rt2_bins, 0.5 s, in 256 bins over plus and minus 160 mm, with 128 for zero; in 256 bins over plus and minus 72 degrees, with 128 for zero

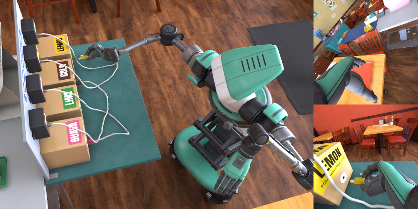R 463 -746 58, 58 -41 -71, -56 -83 2, 15, tips 15 31 124, 24 62 125, 7 60 127, -10 43 56, -22 42 51. L 488 269 321, 0 0 -100, -97 -24 0, 96, tips 15 12 123, 21 -106 124, 4 -106 125, -13 -107 122, -28 -104 102. Base. Camera 1030 405 1457, -40 -39 -83, -77 64 6

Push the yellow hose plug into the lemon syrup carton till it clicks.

0 130 124 128 129 129 127 254 128 128 128 128 128 128 128 128 128 128 128 128 128 128 128 128 128 128 128 128 128 0 128 128 128 128 128 128 128 128 128 128 128 128 128 128 128 128 128 128
